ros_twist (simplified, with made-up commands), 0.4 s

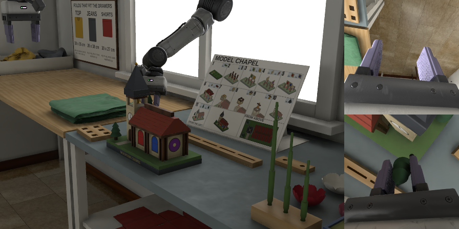R 151 -80 118, -33 35 -88, 74 67 -1, 28. L 260 291 358, 0 0 -100, 2 100 0, 62. Base. Camera -982 709 459, 76 -59 -26, -61 -79 1

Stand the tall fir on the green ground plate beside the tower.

right_twist: {linear: {x: 0.017, y: 0.043, z: -0.040}, angular: {x: 0.00, y: 0.01, z: -0.12}}
right_gripper: {position: 0.000}
left_twist: {linear: {x: 0.000, y: 0.000, z: 0.000}, angular: {x: 0.00, y: 0.00, z: 0.00}}
left_gripper: {position: 0.062}
cmd_vel: {linear: {x: 0.000, y: 0.000}, angular: {z: 0.000}}
